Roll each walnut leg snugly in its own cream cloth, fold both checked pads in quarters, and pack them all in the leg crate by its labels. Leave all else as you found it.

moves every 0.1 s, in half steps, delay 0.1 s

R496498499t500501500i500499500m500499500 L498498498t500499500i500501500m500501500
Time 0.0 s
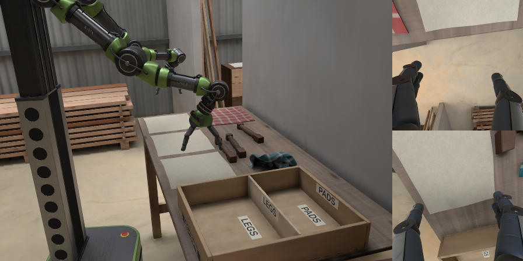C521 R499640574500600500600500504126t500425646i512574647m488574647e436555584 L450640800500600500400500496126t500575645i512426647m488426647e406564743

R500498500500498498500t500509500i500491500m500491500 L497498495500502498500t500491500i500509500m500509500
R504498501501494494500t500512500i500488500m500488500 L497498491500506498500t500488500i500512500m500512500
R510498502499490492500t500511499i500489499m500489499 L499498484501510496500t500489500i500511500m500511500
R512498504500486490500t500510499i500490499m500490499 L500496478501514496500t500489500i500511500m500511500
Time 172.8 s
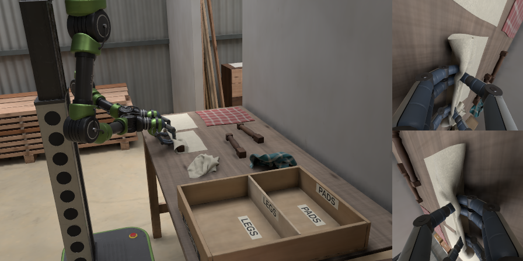C521 R464663650564573525428568488000t500493643i512507645m488507645e390610556 L457663678568572511569432525000t500507643i512494645m488494645e342609718

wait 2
Rt500502500i500498500m500499500 Lt500499500i500501500m500502500
Rt500496501i500503500m500504501 Lt500504501i500495501m500496501
Rt500490502i500509501m500509502 Lt500509502i500490501m500490501
Rt500489502i500511501m500510502 Lt500511502i500488501m500488501
Rt500491502m500508501 Lt500510502i500492501m500491501
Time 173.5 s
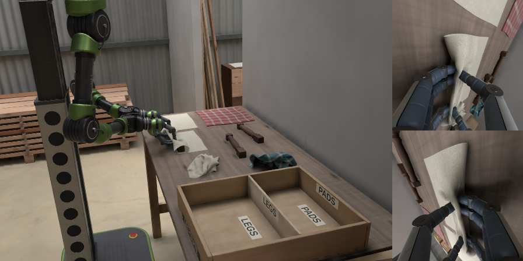C521 R464663650564573525428568487004t500489644i512509645m488510646e390610555 L457663678568573511569432525003t500511644i512490645m488491646e342609718

Lt500505501
Rt500498500 Lt500501500
hold
hold
hold
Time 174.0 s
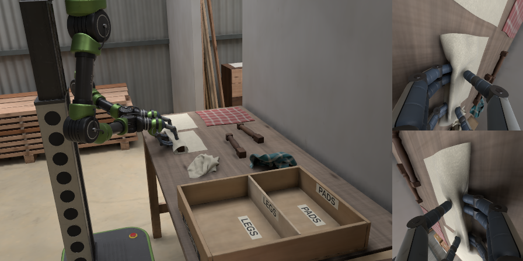C521 R464663650564573525427568488021t500480645i512518646m488518647e390610555 L457663678568573511569432525020t500519645i512483646m488482646e342609718

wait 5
R502498501499500504500t500496500i500505500m500505500 L502498501499500504500t500505500i500495500m500495500
R504498501497500507500t500487500i500513500m500513500 L504498500497500507500t500513500i500486500m500487500
R507496503497500514500t500487500i500513500m500513500 L510496502497500514500t500513500i500486500m500487500
R510496502495498517500 L512494503495500517500
R512494503494498521500 L514494503494502521500
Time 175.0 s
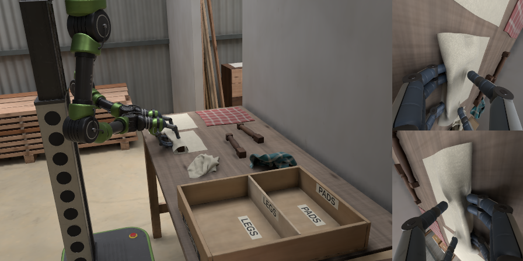C521 R465663650561576524425565487040t500470645i512528647m488528647e389610556 L458663678565575510571435526040t500529645i512472646m488473647e342609717

R512496503492496525500 L514496503492502525500m500498500
R512496503494496526500 L513498505494504526500
R512498503494496526500 L512498503494504526500
R510498502494498526500 L512498503492504525500
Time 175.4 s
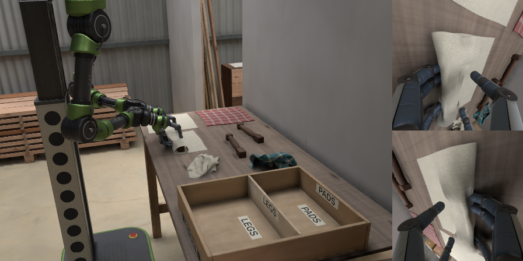C521 R467663651550584522417553483048t500467645i512532646m488532647e386611559 L460663679554584506580446528048t500533645i512468646m488468647e342610712

R509500504493498527500 L510500502491502527500
R509502504493498527500 L510502502491502527500
R509504504493496527500 L508504501493504527500
R507508503492496525500 L508508501494504526500
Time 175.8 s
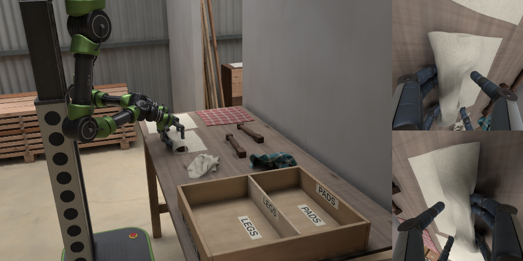C521 R468663651536591519410539480048t500467645i512532646m488532647e385613565 L461663679541591502587460528048t500533645i512468646m488468647e344612707

R506510502493496523500 L506510500493504523500
R503512503494498519500 L504512500494502519500
R504510501497498514500 L504508500497502514500
L500506500
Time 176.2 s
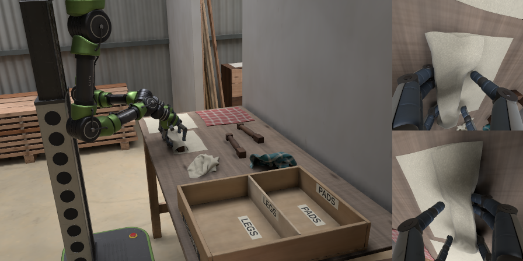C521 R469665652522596516406526477048t500467645i512532646m488532647e387614571 L463665679528596497592474528048t500533645i512468646m488468647e349613703

R500502500499500504500 L500504500499500504500
Li500500501
hold
Ri500501501
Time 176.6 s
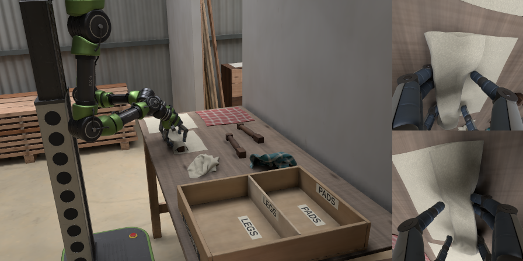C521 R469666652519597515405522477048t500467645i512531646m488532647e388615572 L463666679524597496593477528048t500533645i512468646m488468647e350614702

hold
Ri500502501 Li500499501
hold
Rt500505500i500495500m500495500 Lt500495500i500505500m500505500
hold
Rt500505500i500495500m500495500 Lt500495500m500505500
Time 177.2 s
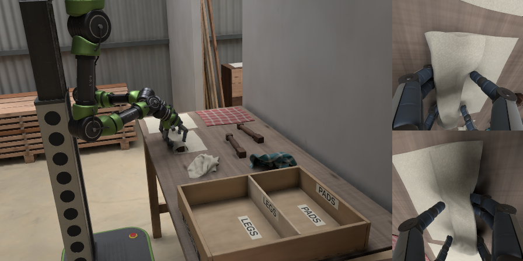C521 R469666652519597515405522477044t500469645i512529647m488530647e388615572 L463666679524597496593478528043t500531645i512470646m488470647e350614701

Rt500505500i500495500m500495500 Lt500495500i500505500m500505500
Rt500505500i500495500m500495500 Lt500495500m500505500
Rt500505500i500495500m500495500 Lt500495500i500504500m500505500
Rt500505500i500495500m500495500 Lt500495500i500504500m500505500
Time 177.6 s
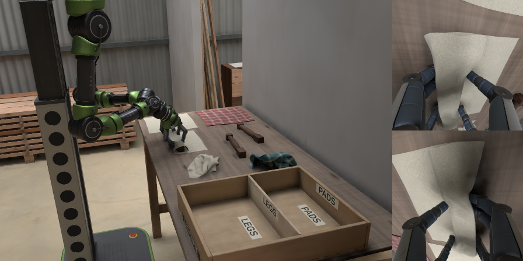C521 R469666652519597515405522477032t500475645i512523647m488524647e388615572 L463666679524597496593478528032t500525645i512476646m488476647e350614702

Rt500505500i500495500m500495500 Lt500495500i500504500m500505500
Rt500505500i500494500m500494500 Lt500495500i500504500m500506499
Rt500501499i500493499 Lt500499500i500505500m500507499
Rt500501499i500492499m500493499
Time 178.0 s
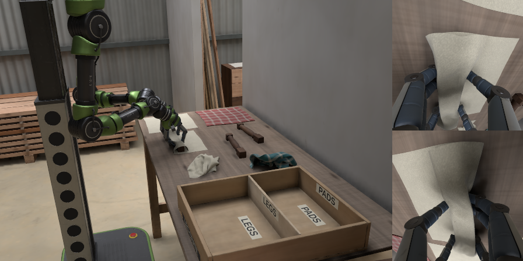C521 R469666652519597515405522477030t500475646i512522648m488523648e388615572 L463666679524597496593477528029t500523646i512477647m488477647e350614702

Ri500492499m500492499 Li500506500m500507499
Rt500502499i500492499m500492499 Li500506500m500507499
Rt500502499i500492499m500492499 Li500506500m500507499
Ri500491499m500492499 Li500507499m500507499
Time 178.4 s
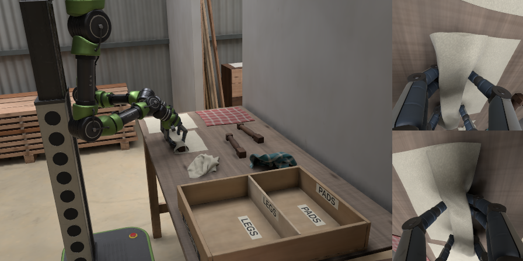C521 R469666652519597515405522477030t500472646i512518648m488519648e388615572 L463666679524597496593477528029t500526647i512480648m488480648e350614702

Rt500502499i500491498m500491498 Lt500497499i500508499m500508499
Rt500502499i500493498m500491498 Li500508499m500508499
Rt500507498i500493497m500493497 Li500503499m500508499
Rt500513497i500490496m500491496 Lt500496499m500509499
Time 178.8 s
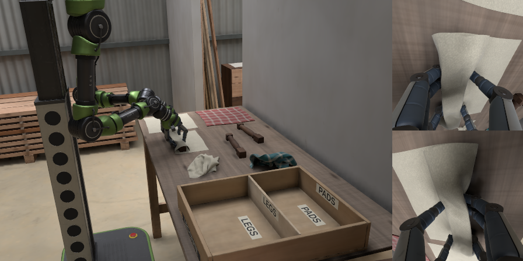C521 R469666652519597515405522477030t500468646i512515648m488515648e388615572 L463666679524597496593478528029t500529647i512483648m488483648e350614702

Rt500518496i500487495m500488495 Lt500492497i500507497m500507497
Lt500486496i500511497m500510496
Ri500487495 Lt500482494i500514495m500514494
hold
hold
